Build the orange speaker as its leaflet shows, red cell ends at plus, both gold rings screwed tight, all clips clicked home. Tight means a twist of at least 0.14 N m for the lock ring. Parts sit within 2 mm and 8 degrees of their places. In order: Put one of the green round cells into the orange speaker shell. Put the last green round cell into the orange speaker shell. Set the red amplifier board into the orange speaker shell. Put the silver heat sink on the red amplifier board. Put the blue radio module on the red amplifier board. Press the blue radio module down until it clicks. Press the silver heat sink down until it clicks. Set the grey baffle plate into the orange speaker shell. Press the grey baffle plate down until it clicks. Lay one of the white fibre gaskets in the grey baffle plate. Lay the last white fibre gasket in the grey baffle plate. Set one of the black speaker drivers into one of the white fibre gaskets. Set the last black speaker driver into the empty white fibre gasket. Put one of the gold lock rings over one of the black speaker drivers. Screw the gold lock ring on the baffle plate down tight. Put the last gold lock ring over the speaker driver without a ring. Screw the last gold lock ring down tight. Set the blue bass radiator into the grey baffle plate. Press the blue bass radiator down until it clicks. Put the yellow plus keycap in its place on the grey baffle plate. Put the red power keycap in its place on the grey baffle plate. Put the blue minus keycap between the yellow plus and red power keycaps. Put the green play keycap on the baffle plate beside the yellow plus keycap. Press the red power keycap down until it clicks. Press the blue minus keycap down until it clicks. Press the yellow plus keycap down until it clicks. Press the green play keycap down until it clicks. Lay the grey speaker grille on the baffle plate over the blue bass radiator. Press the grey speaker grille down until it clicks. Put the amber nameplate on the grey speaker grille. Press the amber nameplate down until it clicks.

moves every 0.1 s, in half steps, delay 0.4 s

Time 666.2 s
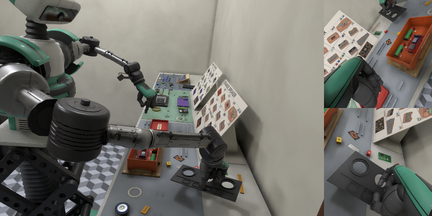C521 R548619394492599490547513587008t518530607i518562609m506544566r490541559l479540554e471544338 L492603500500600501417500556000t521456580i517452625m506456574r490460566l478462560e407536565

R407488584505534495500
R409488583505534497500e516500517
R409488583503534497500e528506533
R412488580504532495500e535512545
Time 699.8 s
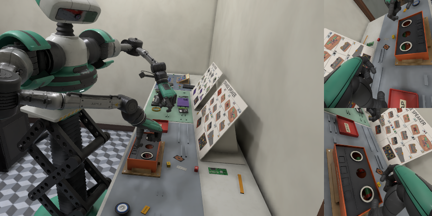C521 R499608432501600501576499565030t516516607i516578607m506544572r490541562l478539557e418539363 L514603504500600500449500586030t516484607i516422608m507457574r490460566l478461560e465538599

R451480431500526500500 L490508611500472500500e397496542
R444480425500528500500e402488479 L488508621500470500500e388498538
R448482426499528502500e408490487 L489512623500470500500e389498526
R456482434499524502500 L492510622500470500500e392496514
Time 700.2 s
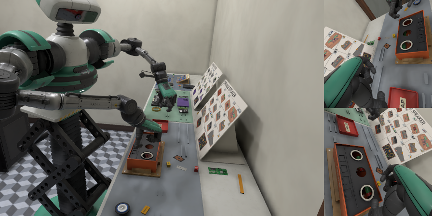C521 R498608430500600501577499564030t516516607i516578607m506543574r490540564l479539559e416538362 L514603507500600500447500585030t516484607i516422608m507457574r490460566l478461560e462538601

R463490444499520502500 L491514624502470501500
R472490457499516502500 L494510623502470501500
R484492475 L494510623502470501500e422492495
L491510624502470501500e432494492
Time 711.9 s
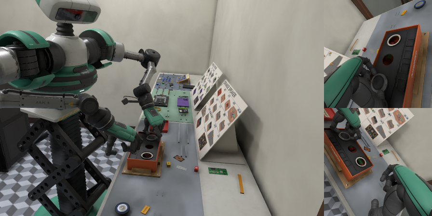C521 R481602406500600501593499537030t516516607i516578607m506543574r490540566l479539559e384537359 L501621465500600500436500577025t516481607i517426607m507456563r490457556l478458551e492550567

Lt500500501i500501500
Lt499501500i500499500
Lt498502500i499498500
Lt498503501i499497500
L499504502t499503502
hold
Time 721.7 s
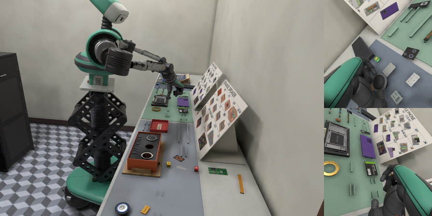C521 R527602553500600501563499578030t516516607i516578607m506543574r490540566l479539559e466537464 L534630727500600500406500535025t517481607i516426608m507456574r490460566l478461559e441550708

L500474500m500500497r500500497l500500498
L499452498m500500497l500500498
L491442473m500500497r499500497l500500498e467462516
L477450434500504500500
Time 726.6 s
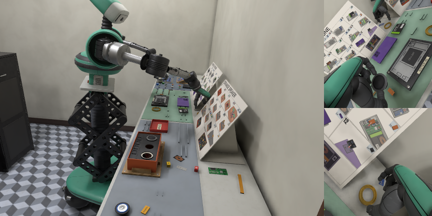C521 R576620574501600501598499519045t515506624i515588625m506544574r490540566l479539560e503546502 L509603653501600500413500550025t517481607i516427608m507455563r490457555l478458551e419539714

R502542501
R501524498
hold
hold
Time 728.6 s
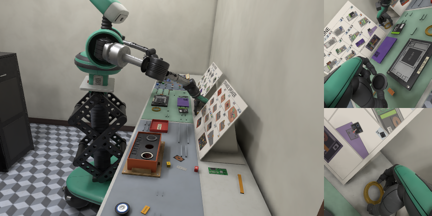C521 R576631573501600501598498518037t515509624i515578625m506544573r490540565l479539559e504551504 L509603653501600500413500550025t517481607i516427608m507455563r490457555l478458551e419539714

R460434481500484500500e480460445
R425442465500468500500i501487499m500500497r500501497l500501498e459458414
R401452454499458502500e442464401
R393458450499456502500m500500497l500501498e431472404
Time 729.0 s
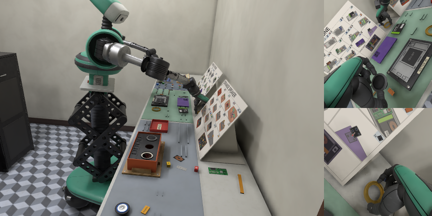C521 R576627573502600501598498518035t515511624i515578625m506544569r490540561l479540555e503550503 L509603653500600500413500550025t517481607i516427608m507455563r490457555l478458551e419539714

R391460452501456502500t500512499i501487498m500501498r499501498e421476410
R391462452499456504500e414480419
R396464455499456504500e413486431
R404466457499460502500e412490441
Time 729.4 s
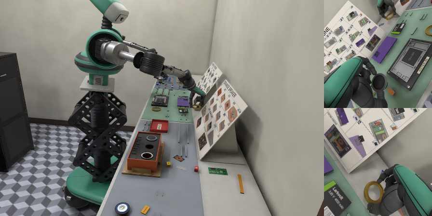C521 R563615567502600501593498537035t515511624i515579626m506544565r490541558l479541553e496542488 L509603653501600500413500550025t517481607i516427608m507455563r490457555l478458551e419539714

R419472463499466502500 Le502496501
R435478472499472502500
R462488486
R487496494501494502500
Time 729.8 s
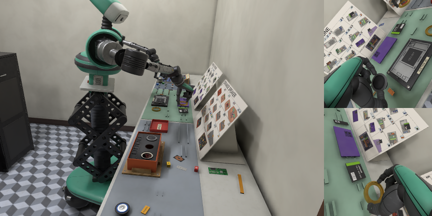C521 R541607557501600501577498564036t515510624i515578625m506545563r490542556l478541551e478538471 L509603653501600500413500550025t517481607i516427608m507455563r490457555l478458551e419539714

hold
R502500501499500502500
hold
hold
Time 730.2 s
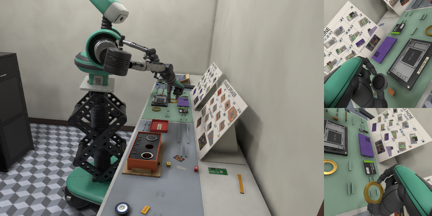C521 R527602551501600501564498577036t515510624i515578625m506545563r490542556l478541551e465537464 L509603653501600500413500550025t517481607i516427608m507455563r490457555l478458551e419539714

L511502459
L525504418
R501500498 L534506389e608508484
L538504382e618510472
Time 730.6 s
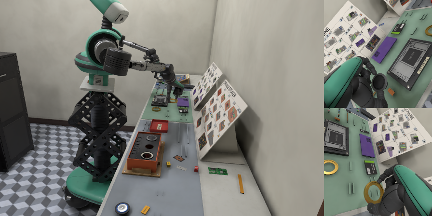C521 R527602551500600501563499577036t515510624i515578625m506545563r490542556l478541551e465537464 L509603653501600500413500550025t517481607i516427608m507455563r490457555l478458551e419539714

L537504379e621516458
L533504380e617522445
L535506381500498500500e611522437
L536504381e603522427
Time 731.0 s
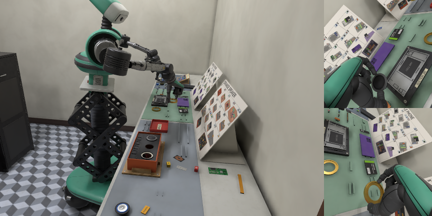C521 R527602551500600501563499577036t515510624i515578625m506545563r490542556l478541551e465537464 L513604639500600500414500550025t517481607i516427608m507455563r490457555l478458551e433540712

L534506385e592518421
L531504392e577516422
L527502410e561512429
L519502431e542508443
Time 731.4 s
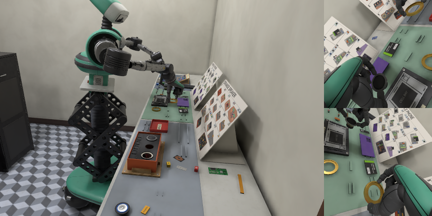C521 R527602551500600501563499577036t515510624i515578625m506545563r490542556l478541551e465537464 L520605614500600501413500550025t517481607i516427608m507455563r490457555l478458551e458544701

L511500461
hold
hold
hold
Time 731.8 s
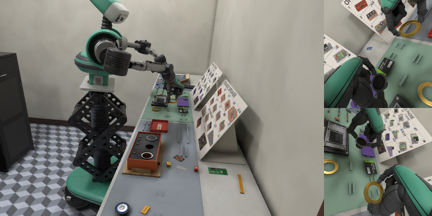C521 R527602551500600501563499577036t515510624i515578625m506545563r490542556l478541551e465537464 L526606593500600501413500550025t517481607i516427608m507455563r490457555l478458551e475547684

hold
L500500500
B500498499
B499495498
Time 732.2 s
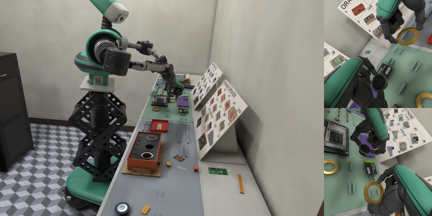C521 R527602551500600501563499577036t515510624i515578625m506545563r490542556l478541551e465537464 L528606586500600501413500550025t517481607i516427608m507455563r490457555l478458551e478548679

B498490496
B497485494
B496480491
Rt501513499m500500499r500501500l500501499 B494475488
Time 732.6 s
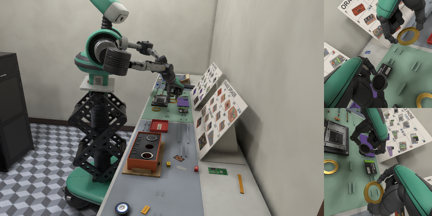C521 R527602551500600501564499577036t515510624i515578625m506545563r490542556l478541551e465537463 L528606586500600500413500550025t517481607i516427608m507455563r490457555l478458551e478548679

B493470486
B492466485
B492462483
B491458481
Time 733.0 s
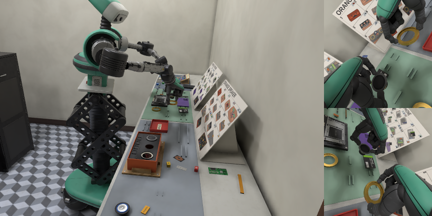C521 R526602542500600501565499576036t515510624i515578625m506545563r490542556l478541551e463537457 L528607577500600500414500552025t517481607i516427608m507455563r490457555l478458551e479548672

B490455480
B489452479
B489450478
B488448476
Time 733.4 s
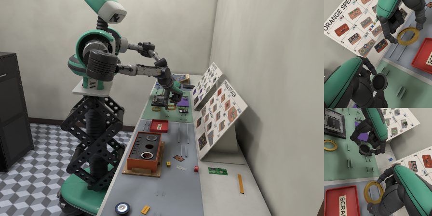C521 R524602524500600501568499573036t515510624i515578625m506545563r490543556l478542550e456537441 L527606559500600500416500555025t517481607i516427608m507455563r490457555l478458551e482548655

B488447476
B487446476
B487446476
B487447475
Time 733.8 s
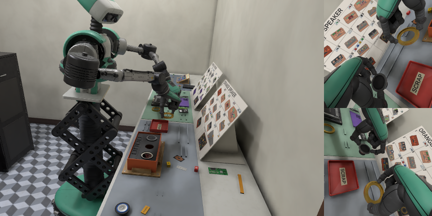C521 R518602494500600501573499568036t515510624i515578625m506545563r490543556l478542550e446537418 L524606528500600500420500561025t517481607i516427608m507455563r490457555l478458551e486548631

B488447476
Lt499493497i501507498 B489448477
B489450478
B489453478
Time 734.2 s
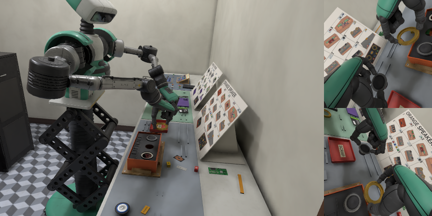C521 R510602463500600501578499563036t515510624i515578625m506545563r490543556l478542550e433537393 L518607498500600500425500566025t517481607i516427608m507455563r490457555l478458551e487548603

B490455479
B491458481
B491462483
B492466485
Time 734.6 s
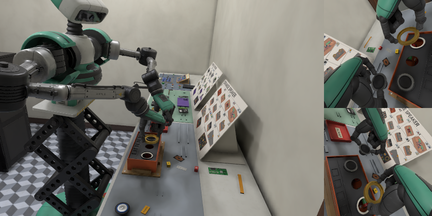C521 R501602435500600501582499557036t515510624i515578625m506545563r490543556l478542550e419537370 L511607469500600501430500571025t516480606i516426609m507455563r490457555l478458551e487548575

B494471487
B495475489
B496480491
B497485493
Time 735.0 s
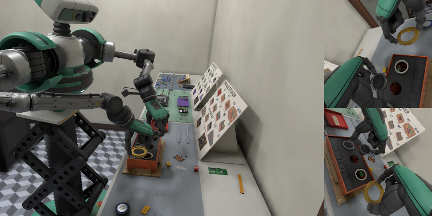C521 R491602413501600501585499553036t515510624i515578625m506545563r490543556l478542550e405537352 L503607446501600501434500575025t516480606i516425609m507455563r490457555l478458551e486548553

B498490495
hold
hold
hold
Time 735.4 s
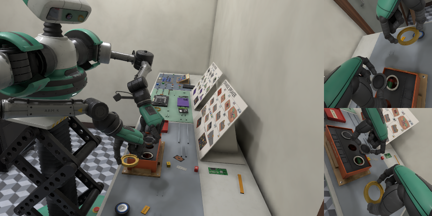C521 R486602402501600501586499550036t515510624i515578625m506545563r490543556l478542550e397537342 L499607435501600501436500577025t516480606i516425609m507455563r490457555l478458551e484548540

hold
hold
hold
L500518500
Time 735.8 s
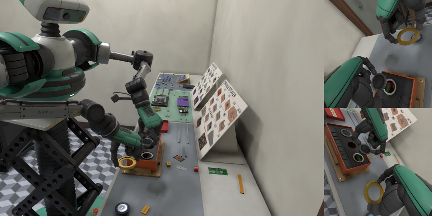C521 R485602399501600501587499550036t515510624i515578625m506545563r490543556l478542550e395537339 L498606432501600500437500577025t516480606i516425609m507455563r490457555l478458551e484548536

L500536500
L500540500
L500530500
L500516500
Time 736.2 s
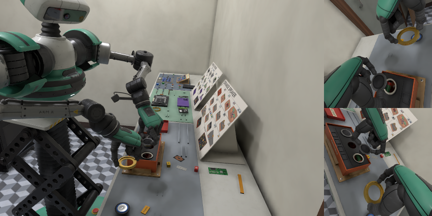C521 R485602399501600501587499550036t515510624i515578625m506545563r490543556l478542550e395537339 L498607432501600500437500577025t516480606i516425609m507455563r490457555l478458551e484548537

hold
hold
hold
hold
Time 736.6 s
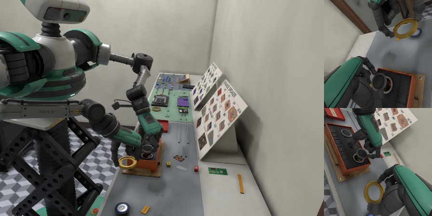C521 R485602399501600501587499550036t515510624i515578625m506545563r490543556l478542550e395537339 L498614432500600500437500577025t516480606i516425609m507455563r490457555l478458551e483552536

hold
L499498502
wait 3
L498508499500498500500
L498516499
L498520501
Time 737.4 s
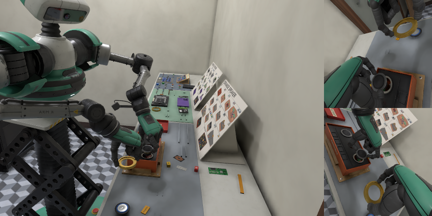C521 R485602399501600501587499550036t515510624i515578625m506545563r490543556l478542550e395537339 L498614432501600500437500577025t516480606i516425609m507455563r490457555l478458551e483552536

L498516501
L500514500
L500514500
L500514500
L500510500
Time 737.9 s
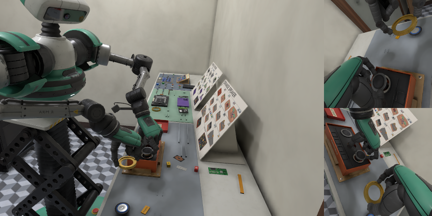C521 R485602399501600501587499550036t515510624i515578625m506545563r490543556l478542550e395537339 L498617432500600500436500577025t516480606i516425609m507455563r490457555l478458551e483554536

L500506500
Lt499495499i502509497
hold
hold
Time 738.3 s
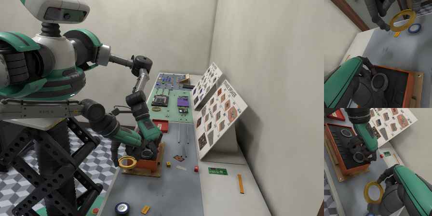C521 R485602399501600501587499550036t515510624i515578625m506545563r490543556l478542550e395537339 L498620432500600500436500577025t516480606i516425609m507455563r490457555l478458551e483555536

hold
Lt500497499i500504499
Lt500499500i500499500
Lt500501500
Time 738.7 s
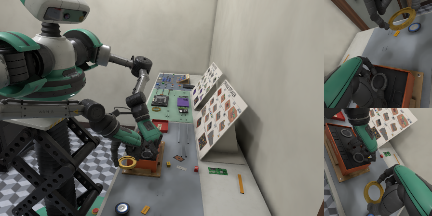C521 R485602399501600501587499550036t515510624i515578625m506545563r490543556l478542550e395537339 L498621432500600500436500577025t516480607i517426609m507455563r490457555l478458551e483556535

Lt500502500i500498500
Lt500503500i500497500
Lt499503500i499496500
Li499496500
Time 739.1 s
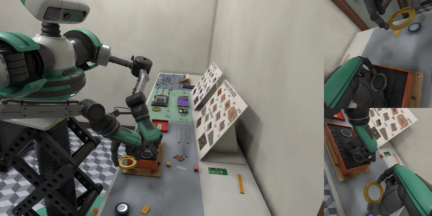C521 R485602399501600501587499550036t515510624i515578625m506545563r490543556l478542550e395537339 L498621432500600500436500577025t515481607i517426608m507455563r490457555l478458551e483556535

Lt500502500m500501502r500501501l500501501
L500488500t501501500i500499499m500501506r500501502
L498466499t501500500i500501499m500502507r500502506l501502505e506478502
L498448499m500501507r500501504l501501504e507468504
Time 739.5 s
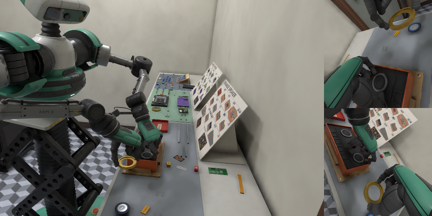C521 R485602399501600501587499550036t515510624i515578625m506545563r490543556l478542550e395537339 L498621432501600500436500577030t515484607i517423608m507455563r490457555l478458551e483556535

L498438499m500500506r500501507l501502504e507468504
L500448500l501501503e505476504
Lr500501505
L500494500r500500502
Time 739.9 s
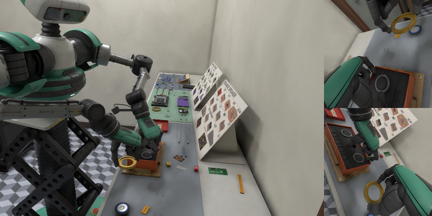C521 R485602399501600501587499550036t515510624i515578625m506545563r490543556l478542550e395537339 L498616432501600500436500577031t515484607i516421608m507457569r490459559l478460554e483554536

Ll500500501
Ll500500501
R509502521500496500500 L502498523l500500501
R523508560500490500500 L505494566l500499501
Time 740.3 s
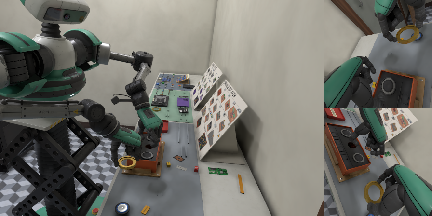C521 R485602399501600501587499550036t515510624i515578625m506545563r490543556l478542550e395537339 L498608432501600500436500577030t516484607i516422607m507456574r490460565l479461558e484549536

R537514593501486498500 L508490602
R544516612501484498500 L511490621e455476612
R544518612501484498500 L509490627500502500500e442472613
R541518602501484498500 L509488625e431474610
R528528578502488499500 L508488624e420478603
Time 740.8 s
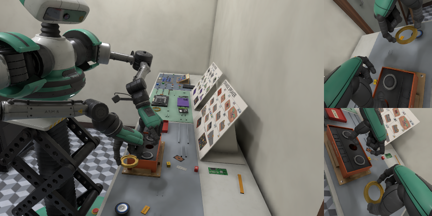C521 R487603404500600501585499552036t515510624i515578625m506545563r490543556l478542550e401537340 L498608437501600501436500577030t516484607i516422607m507456574r490459566l478461559e483549542

R518534546501492498500 L509488625e413474592
R507534521501496498500 L508490622e408478581
R502516507 L508488616502502501500
L506490601
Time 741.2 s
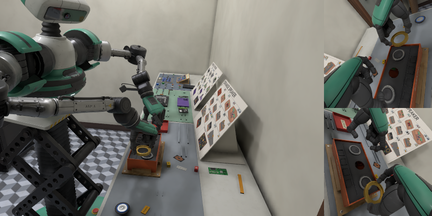C521 R496607427501600501578499562036t515510624i515578625m506545563r490543556l478542550e425538346 L501606463501600500436501577030t516484607i516422607m507456574r490459566l478461559e471544566

L506492585
L505494557
L505498528
R501500498 L502500507
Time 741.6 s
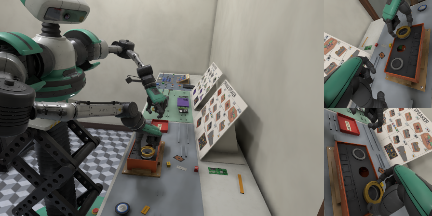C521 R498613433501600502576498565036t515510624i515578625m506545563r490543556l478542550e432541350 L503603489501600500437501577030t516484607i516422607m507456574r490459566l478461559e452539584

hold
hold
hold
hold
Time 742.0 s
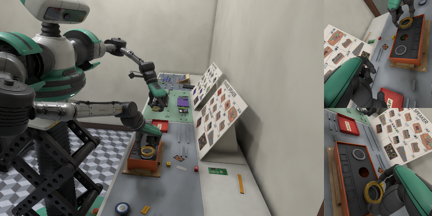C521 R498613433502600502576497565036t515510624i515578625m506545563r490543556l478542550e432541350 L504602502501600500437500578030t516484607i516422607m507456574r490459566l478461559e441538589

R499498502
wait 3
R499508502499500502500
R501514502
R502516501
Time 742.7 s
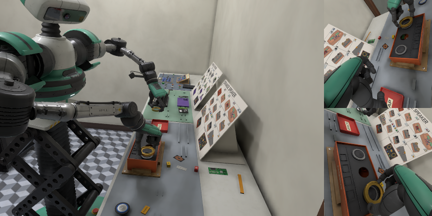C521 R499613433502600502576497565036t515510624i515578625m506545563r490543556l478542550e432541350 L504602502501600501437500578030t516484607i516422607m507456574r490459566l478461559e441538589

R501512498
R498508499
hold
R500500500
hold
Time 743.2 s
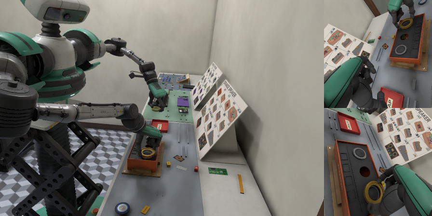C521 R499615434501600502576498565036t515510624i515578625m506545563r490543556l478542550e433542351 L504602502501600501437500578030t516484607i516422607m507456574r490459566l478461559e441538589

hold
hold
Rt501507500i500494500
Rt500499500i500499500
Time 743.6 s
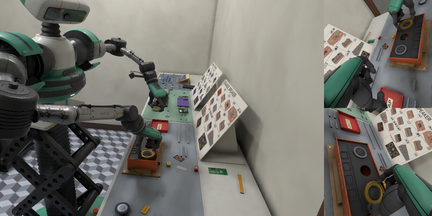C521 R499616433501600502576498565036t515510624i515578625m506545563r490543556l478542550e433542351 L504602502501600501437500578030t516484607i516422607m507456574r490459566l478461559e441538589

Ri500501500
Rt500498500i500501500
Rt500498500i500502500
Rt500497500i500503500
Rt500497500i500506500m500499504r500500503l501498503
Rt500499500m500498507r500499504l500499503
Rt500501500m500499509r500498507l501498506
Rl500499503
R498494499m500501505r500501503l501498503
R496484499r500500502l501499503
R497482497r500500502
